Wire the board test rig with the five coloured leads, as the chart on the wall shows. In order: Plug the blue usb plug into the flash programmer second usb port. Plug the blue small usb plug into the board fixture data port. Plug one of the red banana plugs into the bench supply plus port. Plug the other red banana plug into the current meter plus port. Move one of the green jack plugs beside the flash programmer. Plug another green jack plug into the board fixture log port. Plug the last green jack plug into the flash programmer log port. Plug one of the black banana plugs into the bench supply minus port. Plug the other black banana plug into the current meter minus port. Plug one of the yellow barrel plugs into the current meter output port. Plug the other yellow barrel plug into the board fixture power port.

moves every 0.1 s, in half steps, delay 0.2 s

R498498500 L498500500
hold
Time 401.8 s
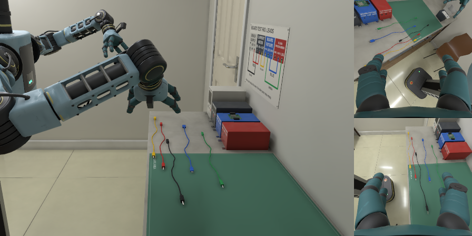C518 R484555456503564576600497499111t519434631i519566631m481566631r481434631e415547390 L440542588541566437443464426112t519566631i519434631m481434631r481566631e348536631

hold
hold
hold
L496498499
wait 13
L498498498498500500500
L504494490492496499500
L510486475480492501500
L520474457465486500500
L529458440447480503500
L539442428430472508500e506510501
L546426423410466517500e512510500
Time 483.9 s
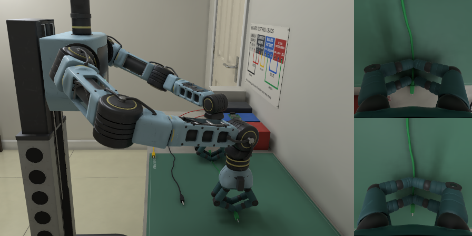C518 R540620428500600500600500505000t519496610i519505608m481505607r481495607e468549405 L535624509500600500400500497000t519506610i519494610m481489609r481511609e484560566

Lt500495495i500508493m500507495r500493495
Lt500490490i500516485m500515488r500485488
Lt500486485i500521478m500519482r500481482
Lt500486487i500520480m500515487r500485487
hold
hold
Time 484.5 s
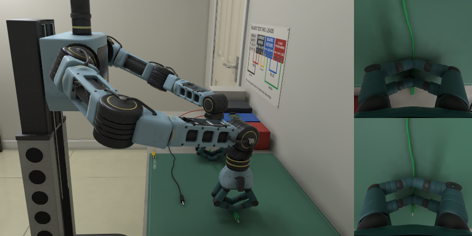C518 R540620428500600500600500505000t519496610i519505608m481505607r481495607e468549405 L535624509500600500400500497000t519506609i519495609m481494606r481505606e484560566

R498490502 L498494502
R496478502 L496484502
R490456504500498498500 L488460504500502498500
R480436508498494496500t500513488i500483485m500487488r500513488 L478436506500506496500t500488490i500517485m500512489r500489490
R470430520496484492500t500512489i500485488m500489490r500511490 L470426512500518492500t500491493i500513489m500508493r500492493
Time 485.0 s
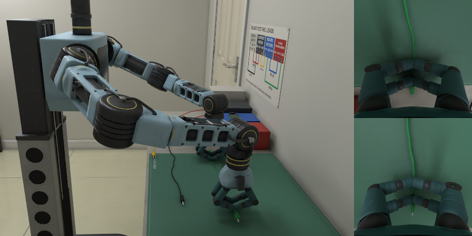C518 R540619428500600500600500505000t519496610i519505608m481505607r481495607e468549405 L535624509500600500400500497000t519505609i519495609m481495607r481505606e485560567

R465434535494472488500t500510492i500488491m500492493r500509493 L466428521498528486500i500513490m500507494r500493494
R465446545492462486500t500508493i500490493m500494495r500506495 L466438527498538482500t500490492i500514488m500509492r500491492
R467456549492456484500t500507495i500493496m500497498r500503498 L466448531498542482500t500489491i500516486m500511491r500489491
R467464551492454484500t500506495 L467456533498544482500t500487489i500518484m500513489r500488489
R467466553492454484500t500507495i500492495m500497497r500503497 L469458533498544480500t500486488i500519482m500514487r500486487e495488570
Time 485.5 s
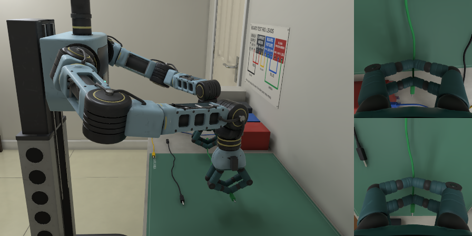C518 R535607432506600498598494517000t519496610i519505608m481505607r481495607e463545400 L530611511507600499401507509000t519506609i519495609m481494607r481505606e486558577

R467468555492456484500t500507494m500496496r500504496 L469460535500544480500t500486487i500520480m500515486r500485486e493486568
R469470559492456484500t500508494i500491494r500505496 L471460536500544480500e491482568
R471472564492454484500t500508493i500490493m500495496 L471464540500544484500
R473474572494454486500t500509493m500494496r500506496 L475466544502546486500
R475476584494452488500i500489492m500494495r500506495 L477470550502546488500
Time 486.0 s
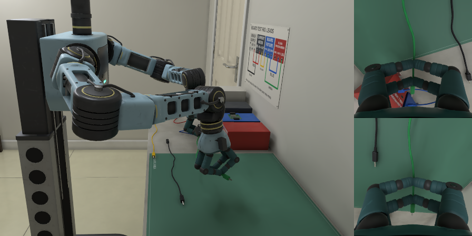C518 R529601442519598495587486547000t519496611i519506609m481506607r481494607e459542398 L525603517520598493410521538000t519505609i519495609m481494607r481505606e485556592

R477478594494452490500t500509493m500493495r500507495 L481474558504546488500
R480482608494452494500t500510492i500488491m500493494r500507494 L485478566506546490500
R484486618496452496500m500492494r500508494 L487482572508546492500
R488490630496452498500t500510491i500487490m500492493r500508493e575518555 L491486578512546496500
R490494638498452500500m500491493r500509493 L493490582514544498500
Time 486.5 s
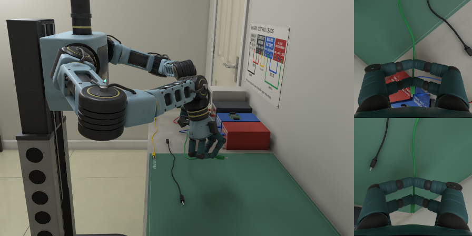C518 R525596459528596498567482572000t519496611i519506609m481505607r481494607e462543400 L521597527526596487428528563000t519505609i519495609m481494607r481505606e481553606

R494496642498454502500t500511490i500486489m500491492r500510492 L499494586516542502500
R496500644498458504500m500490491 L501498586516540502500
R498502646498460506500t500511491m500491493r500509492 L503502588516538504500
R498504646498460506500t500509493i500489493m500494495r500506495 L503504586518536504500e469478543
R498504646498460506500t500507494i500492495m500497497r500504497 L503504586518536504500e471480536
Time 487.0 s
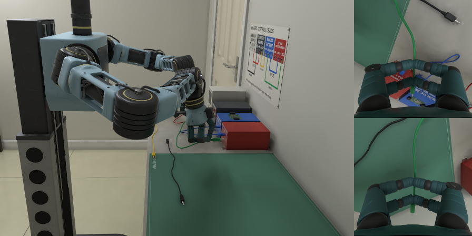C518 R524595485527596505541484590000t519496610i519505608m481505607r481495607e478547413 L521595543524596488451523584000t519505609i519495609m481495607r481505607e474550618

R500504646498462506500t500505496i500495497m500500499r500501499 L503506586518536506500e471480534
R500508644498462508500i500495498m500500499 L505510586518536508500e472484530
R502514638498462512500i500494497m500499499 L507516582516534510500
R508532616494464518500t500506496i500493496m500498499 L511532570514532518500
R511550590490468526500t500506495i500492495m500497498r500502498 L515548552510528526500
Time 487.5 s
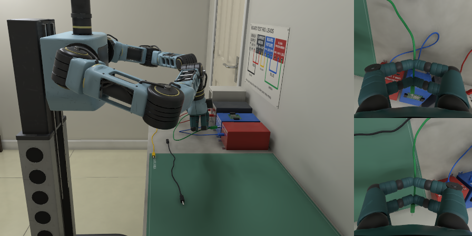C518 R525596511520598508519488597000t519496611i519506609m481506607r481495607e492550437 L522596558520598493471513595000t519505609i519495609m481495607r481505607e468546626

R517566556489474532500t500507495r500503498 L519564532507522534500
R518572528487480534500t500507494i500491494m500496497r500503497 L520572516505518538500
R516566510488484530500r500504497 L516566506503512534500
R512552502490490524500t500508494i500490494m500495497 L510550500502508526500
R506532498494494514500t500508493i500490493r500505496 L504530498
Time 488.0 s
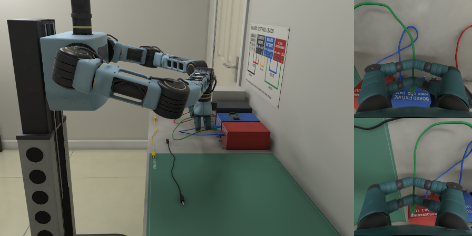C518 R527606532500600504497496600000t519496611i519506609m481506607r481495607e495552460 L525606570501600498490502600000t519505609i519495609m481495607r481505607e469548625

Rt500509493i500489493m500494496r500506496 L500514498500502508500
Ri500489492r500506495 Lt500488490i500517485m500512490r500488490
Rt500509492i500488491m500493495r500507494 L500500498500500500500t500491492i500513489m500508493r500492493
Rt500510492 Lt500492495i500511492m500505496r500495496
Rt500510491i500487490m500492494r500508493
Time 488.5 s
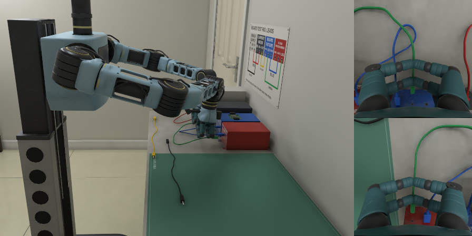C518 R529613532489599499492500600000t519496611i519506609m481505607r481494607e494553467 L526613571488599499494500600000t519505609i519495609m481495607r481505607e473550619

R498500498r500509493
Rt500511491i500486490m500491493r500509492 Lt500492494
R498500496t500511490i500486489m500491492 L498498498
R498500494r500510492 L498498496
R498500494i500485488m500490492r500510491
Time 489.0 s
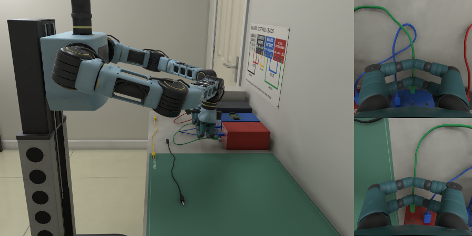C518 R529613532489599499492500600000t519496611i519506608m481505607r481495607e494553467 L526613571489599499494500600000t519506610i519495610m481494607r481506607e473550619

Rt500512490m500490491r500511491
Rt500512489i500484487m500489490r500511490
Rt500511490i500485489m500490492r500510491
Rt500510492i500488491m500493494r500508493
Rt500508494i500491494m500495497r500505496
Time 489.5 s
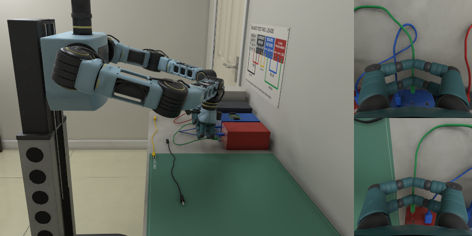C518 R529613531489599499492500600000t519496610i519505608m481505607r481495607e494553467 L526613570489599499494500600000t519506610i519495610m481494607r481506607e473550619

Rt500506495i500493496m500498498r500503498
R506498498500498498500t500507494i500492495m500497497r500504497 L506500500502502494500
R514498500500496498500m500496497 L514500502502502488500
R522498500500494498500t500508494i500491494r500505496 L522500502502502484500
R524498500500494498500t500508493i500490493m500495496 L526500504502502484500
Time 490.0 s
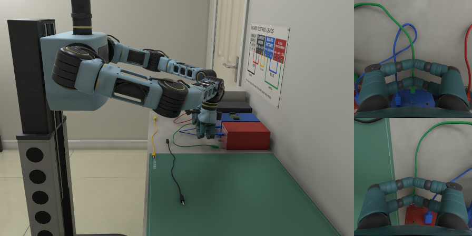C518 R529613531489599499492500600000t519496611i519506609m481506607r481494608e494553467 L527613570489599499494500600000t519506610i519495610m481494607r481506607e473550619

R526498502t500504495i500493495m500497498r500503497 L526500502502502488500
R526498500t500501497i500498498m500502501r500498500 L526498502500502492500
R524496500500498498500t500500497 L524496500
R524496500r500499500 L530494502t500491493i500513490m500507495r500493495
R526498500i500498499 L530496500
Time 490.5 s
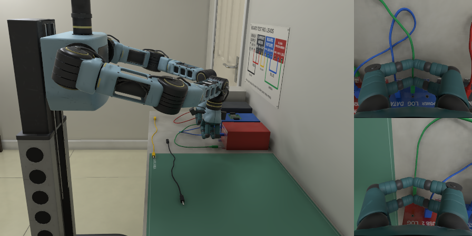C518 R534613532490599499489500599000t519495610i519506609m481506607r481493607e494552471 L531614571497600500496500600000t519506610i519495610m481494607r481506607e473550619

R524500500i500499499r500501500 L528498500t500490492i500514488m500509493r500491493
R518500500m500499500 L526498500t500489490i500516486m500511491r500489491
Rt500501499 L518498500t500488489i500518483m500512489r500488489
Lt500487487i500519481m500514487r500486487
Lt500486486i500520479m500515485r500485485
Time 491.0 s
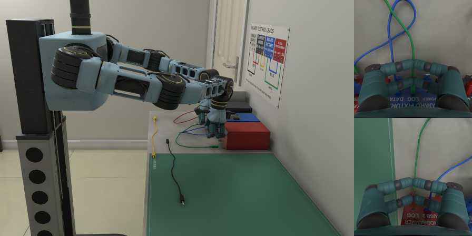C518 R538613532490600499488500599000t519494609i519506608m481508608r481493608e493550476 L535613571498600500496500600000t519505610i519495610m481494607r481505607e475551617

hold
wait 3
R506504498
R510504500
R510504500
hold
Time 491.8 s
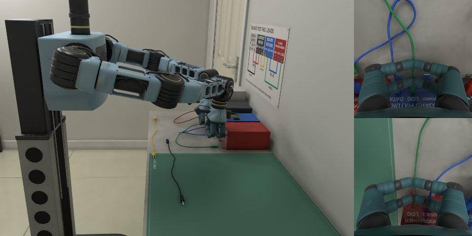C518 R539613532491600498488500599000t519493609i519506608m481507608r481493608e493550476 L535613571499600500496500600000t519505610i519495609m481494607r481505607e475551617

hold
Ri500499500
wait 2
L512496500
L506496498
L500496498
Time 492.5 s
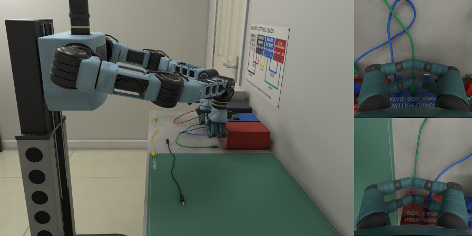C518 R539613532491600499488500599000t519493609i519506608m481507608r481493608e493550478 L535613571499600500496500600000t519505610i519495609m481494607r481505607e475551617

L496496498
L494496498
hold
hold
hold
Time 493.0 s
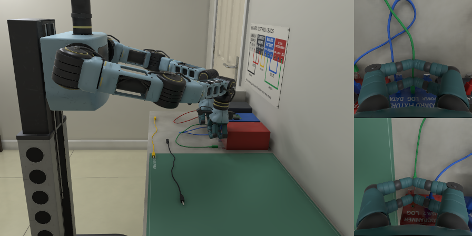C518 R540613532491600498489500599000t519493609i519506608m481507608r481493608e493550477 L535613571499600500496500600000t519505610i519495609m481495607r481505607e475551618

Rt500501499 Lt500488489i500517484m500512489r500488489
Lt500490492i500514488m500509493r500492493
Lm500509492r500491492
Lt500494494i500510491m500506495r500495495
Lt500502497i500499496m500498499r500502499
Lt500508499i500492499m500492502r500508502
Lt500508500i500491500m500492502
Lr500506502
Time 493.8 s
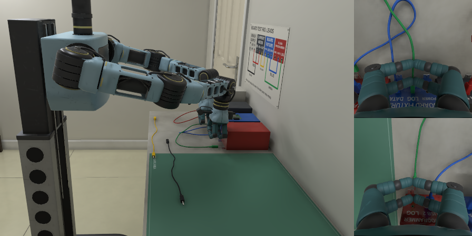C518 R540613532491600498488500599000t519493610i519506608m481507608r481493608e493550477 L535613571499600500496500600000t519506609i519495609m481494607r481506607e474550618

hold
hold
R496498496 L498496498
R486488496 L494480498
R476478496i500500499 L488460498e498480510
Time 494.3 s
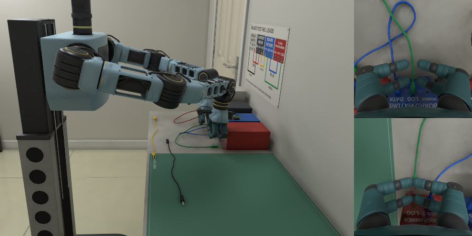C518 R540613532491600498488500599000t519493610i519506608m481507608r481493608e493550477 L534613571499600500496500600012t519514609i519486609m481486609r481514609e474550618

R458468497500504498500t500498499i500503500m500502500r500499500e511494456 L470436508502500492500
R446466495500506496500t500492500i500509501m500505501r500495501 L452420525504500484500
R438478497500510492500t500489500i500512501m500508501r500492501 L433424547504500472500
R438496499502514490500i500509501 L419436565505500462500
R442520499502516490500t500496500 L411448575505500456500
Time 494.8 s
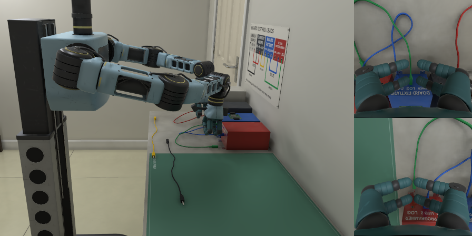C518 R534609532492600499490501600006t519488609i519511608m481510608r481490608e495550471 L530604573504600501496499600012t519514609i519486609m481486609r481514609e471547623

R446540501502516490500i500501500 L413456575505500456500
R460564499500512492500t500501500 L433468555503500468500
R476578498i500499500 L459480533
R488574496 L480490512502500492500
R496558496t500501500i500499500
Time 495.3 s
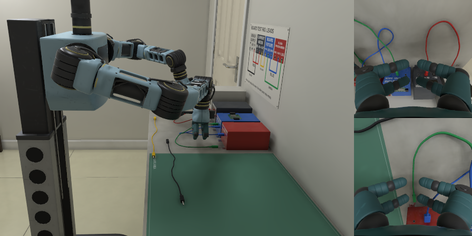C518 R525613533499600499499501600019t519482609i519518609m481515609r481485609e494554463 L517595586529596503495498600012t519514609i519486609m481486609r481514609e448540640

R498534498i500499500
Rt500501500i500499500
hold
Rt500505500i500495500m500495500r500505500
hold
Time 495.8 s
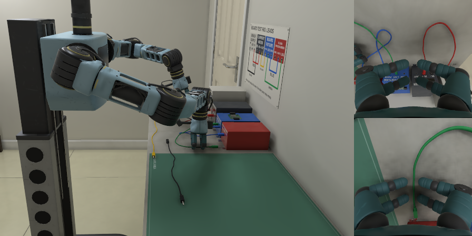C518 R524624532500600499501501600016t519484609i519516609m481515609r481485609e493558463 L514594588533594504495498600012t519514609i519486609m481486609r481514609e444539642

Rt500505500r500505500
Rt500505500i500496500m500496500r500505500
Rt500505501i500496501m500496501r500504501
Rt500504501i500496501m500496501r500504501
Rt500504501i500496501m500496501r500504501
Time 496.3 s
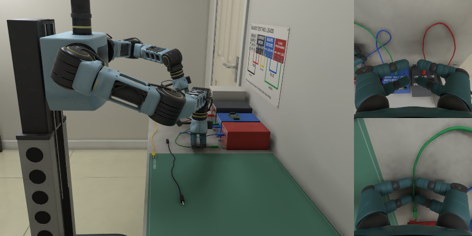C518 R524624532500600499501501600003t519491608i519510608m481509608r481491608e493559463 L514594588533594504495498600012t519514609i519486609m481486609r481514609e444539642

Rt500505500i500495500m500495500r500505500
Rt500505500i500495500m500495500r500505500
R498504498t500505499i500494499m500494499r500506499
Rm500494499
Rt500503498i500497498m500498498r500502498
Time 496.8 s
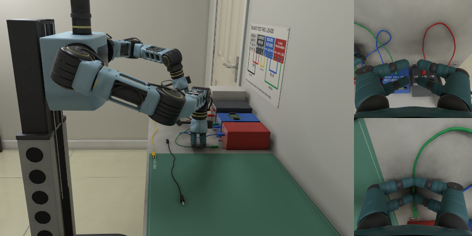C518 R524624532500600499501501600000t519495611i519508611m481507611r481494611e493558463 L514594588533594504495498600012t519514609i519486609m481486609r481514609e444539642

Rt500507494i500490492m500490492r500510492
Rt500512489i500483484m500483484r500517484
Rt500515485i500479478m500479478r500521478
hold
hold
Ri500479480m500480480
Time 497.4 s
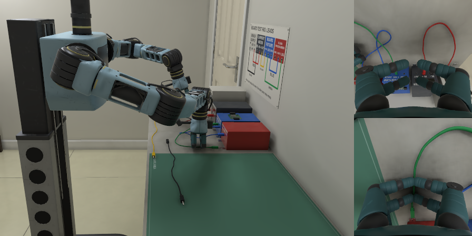C518 R524624532500600499501501600000t519496610i519507610m481505610r481495610e493558463 L514594588533594504495498600012t519514609i519486609m481486609r481514609e444539642

R496502498
R494496498500502500500
R486492494500504500500
R472490488502508500500
R462490483502514500500
R454492477500518500500e499502464
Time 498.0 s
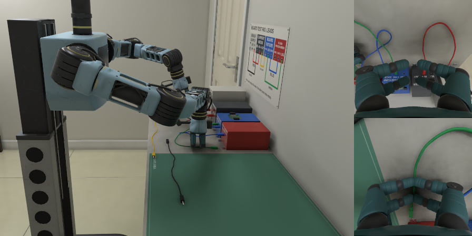C518 R523624532500600499502501600000t519496610i519507610m481505610r481495610e493559463 L515594588533594504495498600012t519514609i519486609m481486609r481514609e444539642

R452496475500518500500
R458502479500516500500
R466506483500512500500t500513487i500480481m500482481r500519481
Rt500505493i500489489m500490489r500510489
Rt500493498i500502497m500504497r500496497
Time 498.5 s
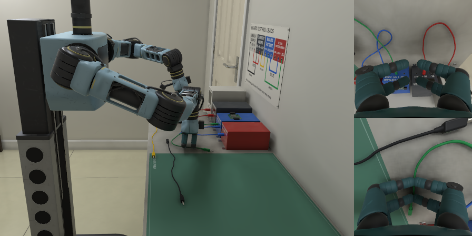C518 R515623529500600500512500599000t519496610i519507610m481505610r481495610e492559456 L514594588533594504495498600012t519514609i519486609m481486609r481514609e444539642

Rt500489499i500510499m500511499r500489499
Rt500487501i500512501m500512501r500487501
R498500498t500492501i500509501r500490501
Ri500503501m500504501r500496501
hold
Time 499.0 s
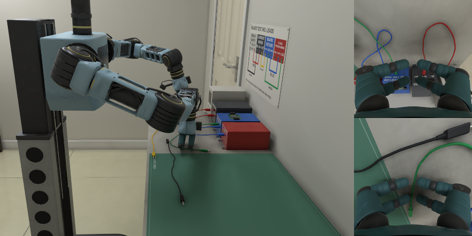C518 R513623528500600500515500599015t519484609i519516609m481515609r481485609e492560454 L514594588533594504495498600012t519514609i519486609m481486609r481514609e444539642

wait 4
R496498498
R494496498
R494496498
hold
hold
R498496498
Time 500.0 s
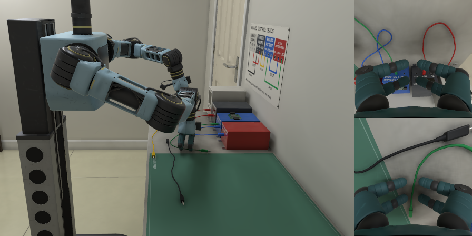C518 R512623528500600500515500599018t519482609i519517609m481517609r481482609e492560454 L514594588533594504495498600012t519514609i519486609m481486609r481514609e444539642

R500486498
R504474498i500499500m500499500r500501500
R518462494500504500500t500503499i500496498m500496498r500504498
R530454490500506500500t500501500i500499500m500499500r500501500
R538458487500508500500t500503498i500495497m500495497r500505497
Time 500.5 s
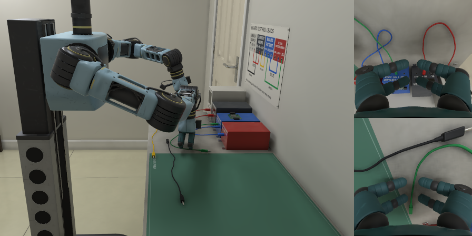C518 R513621528500600500515500599017t519483609i519516609m481517609r481483609e492560454 L514594588533594504495498600012t519514609i519486609m481486609r481514609e444539642

R536468487500508500500t500500501i500501501m500500501r500500501
R526480490t500500501m500501501
R512490494500504500500
Rr500499500
R500498498
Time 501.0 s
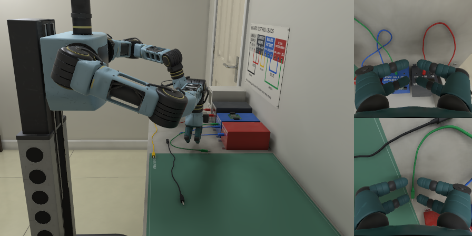C518 R519614526500600500519500598014t519484609i519515609m481515609r481485609e493556454 L514594588533594504495498600012t519514609i519486609m481486609r481514609e444539642

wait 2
R498510498500502500500
R498524498
R498540498500504500500
R500552498
R500550498
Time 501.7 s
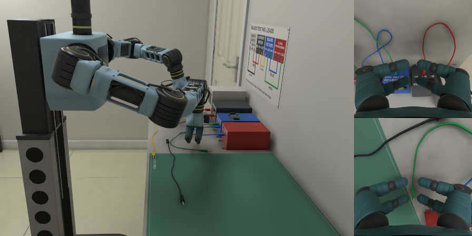C518 R519615526500600500521500598015t519484609i519516609m481515609r481485609e493557454 L514594588533594504495498600012t519514609i519486609m481486609r481514609e444539642

R498540498
R498524498
hold
hold
hold
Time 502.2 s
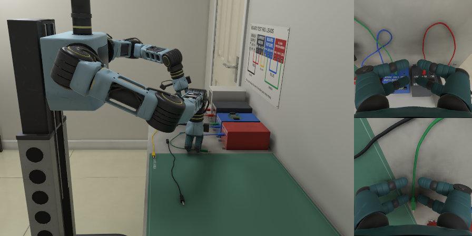C518 R520624526500600500522500598015t519484609i519515609m481515609r481485609e492560455 L514594588533594504495498600012t519514609i519486609m481486609r481514609e444539642

hold
Rt500502499i500496498m500496498r500504498
Rt500508495i500488492m500488492r500512492
Rt500512491i500482486m500482486r500518486
Rt500512491i500483486m500483486r500517486
Rt500507497i500491496m500490495r500510495
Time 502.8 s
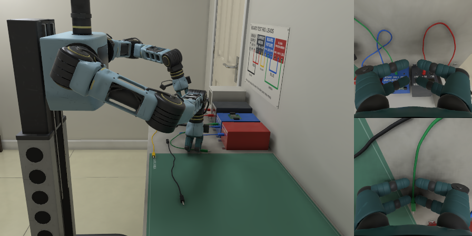C518 R520625526500600500522500598003t519489606i519509605m481508605r481491605e492560455 L514594588533594504495498600012t519514609i519486609m481486609r481514609e444539642

Rt500507496i500492497m500488493r500512493
Rt500508496i500491496m500487491r500513491
Rt500509494i500490493m500485488r500515488
Rt500510493i500489492m500485487r500515487
Rt500510492i500488491m500484486r500516486
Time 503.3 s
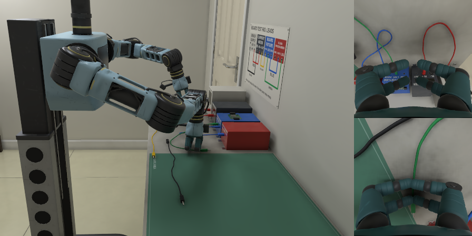C518 R520624526500600500522500598000t519493606i519503603m481506606r481494606e492560455 L514594588533594504495498600012t519514609i519486609m481486609r481514609e444539642

Rt500510492
hold
hold
R498494498
R498484498
R498464498t500511492
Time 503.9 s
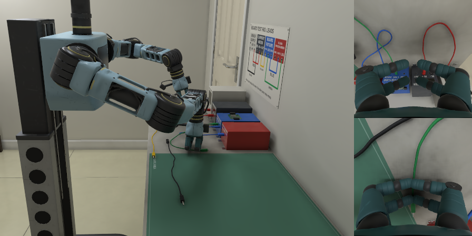C518 R520624526500600500522500598000t519494606i519503604m481506607r481494607e492560455 L514594588533594504495498600012t519514609i519486609m481486609r481514609e444539642

R500442500502498498500i500487490m500483484r500517484e512472494
R506420506504490494500t500511491 L498498494
R512408512508480488500 L498498492
R520408518510470484500 L500498488498498500500
R524418522510466484500 L500500486
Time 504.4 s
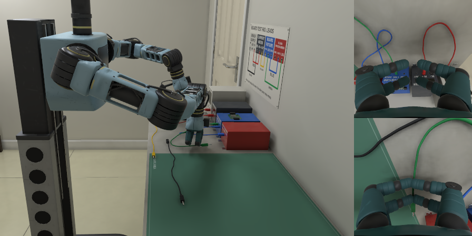C518 R520617526501600501520499598000t519494607i519503604m481506608r481494608e493557454 L514594588533594504495498600012t519514609i519486609m481486609r481514609e444540642

R530450524506466494500 L500500486
R532488521500470508500 L498500488
R532526515494478520500
R526550508490486528500
R518552504488494526500
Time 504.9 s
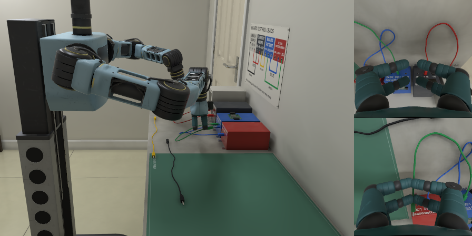C518 R525604530506600506500494600000t519494607i519503604m481506608r481494608e495551455 L515594586533594503494498600012t519514609i519486609m481486609r481514609e446540641

R510544500490498522500
R504528498
hold
hold
R498500498500500500500
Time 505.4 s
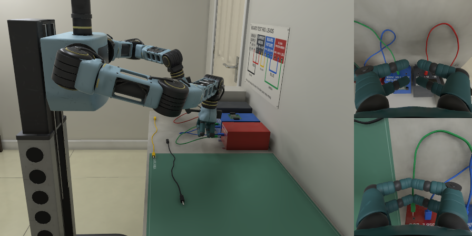C518 R529612531489599500494500600000t519494607i519503604m481506608r481494608e494553466 L515594586533595503494499600012t519514609i519486609m481486609r481514609e446540641

hold
hold
R510500500500500502500
R522500502500500504500
R528498504
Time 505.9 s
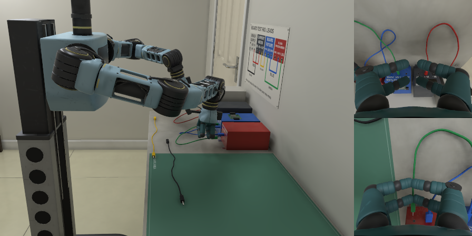C518 R529613531489599499494500600000t519494607i519503604m481506608r481494608e494553467 L515594585533594503494499600012t519514609i519486609m481486609r481514609e446540641

R528498504500500504500
R524496502
R520496500
hold
R506498498
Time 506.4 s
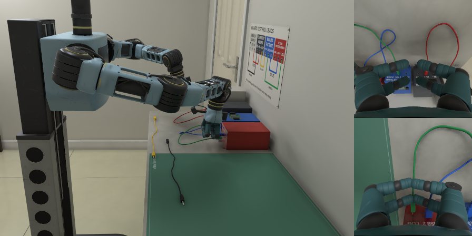C518 R534613532486599499494500600000t519494607i519503604m481506608r481494608e494551473 L515594586533594503494499600012t519514609i519486609m481486609r481514609e446540641

Rm500483483 L500498498
Ri500486489
hold
hold
R502498498
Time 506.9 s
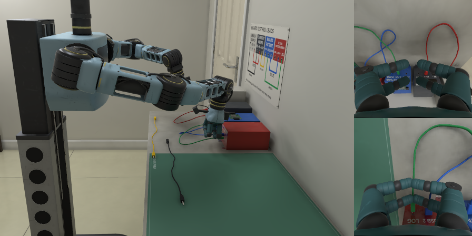C518 R535613532485599499494500600000t519494607i519503604m481506608r481494608e493551475 L514594585533594503494499600012t519514609i519486609m481486609r481514609e446540641

R506496498r500518483
R512496498
R518496500
R522498500
Rt500512490m500482482
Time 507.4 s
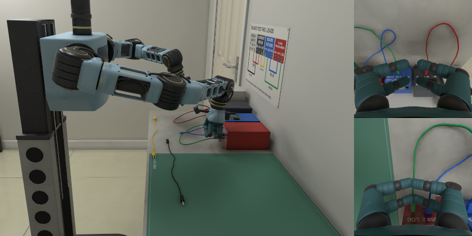C518 R536613532485599499494500600000t519494607i519503604m481506608r481494608e493551476 L514594585533594503494499600012t519514609i519486609m481486609r481514609e446540641

hold
hold
Rr500518482
hold
hold
